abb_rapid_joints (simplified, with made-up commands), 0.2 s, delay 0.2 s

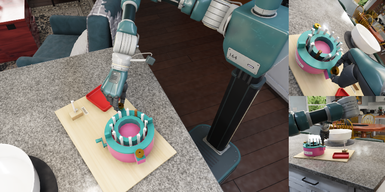R joints 117 59 -123 112 -99 39 -149, 552 -163 112, 2 5 -100, 88 47 4, 11, tips 15 28 124, 15 64 125, 7 45 63, -10 42 56, -22 41 51. Torso joints 723. Base. Camera 785 282 721, -41 -52 -75, -78 62 -1
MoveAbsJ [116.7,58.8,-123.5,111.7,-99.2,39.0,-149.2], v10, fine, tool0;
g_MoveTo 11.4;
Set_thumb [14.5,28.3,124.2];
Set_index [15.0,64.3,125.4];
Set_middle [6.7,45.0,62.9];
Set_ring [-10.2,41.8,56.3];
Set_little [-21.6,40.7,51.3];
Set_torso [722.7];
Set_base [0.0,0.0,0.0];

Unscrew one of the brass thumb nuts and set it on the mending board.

MoveAbsJ [119.3,60.6,-123.1,114.9,-102.5,43.6,-141.6], v80, fine, tool0;
g_MoveTo 0.0;
Set_thumb [16.1,41.7,120.9];
Set_index [17.1,50.7,121.3];
Set_middle [6.6,45.1,62.8];
Set_ring [-10.3,42.9,55.7];
Set_little [-21.4,41.2,50.7];
